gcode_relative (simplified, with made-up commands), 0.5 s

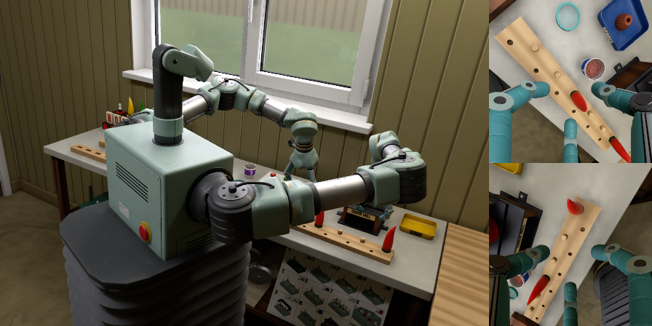R 646 -197 178, 24 6 -97, -94 -21 -25, 59, tips 0 -37 146, 32 19 147, -33 19 147. L 604 59 171, 26 6 -96, 94 20 27, 59, tips 0 38 147, 32 -18 146, -32 -19 147. Base. Camera -406 -722 809, 62 67 -42, 76 -65 7

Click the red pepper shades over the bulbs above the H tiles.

T1 G91 G1 X41.5 Y-28.0 Z-31.4 A0.0 B-0.2 C3.4 S59.0
T2 G91 G1 X18.7 Y-47.2 Z-27.1 A0.0 B-0.4 C4.1 S58.8
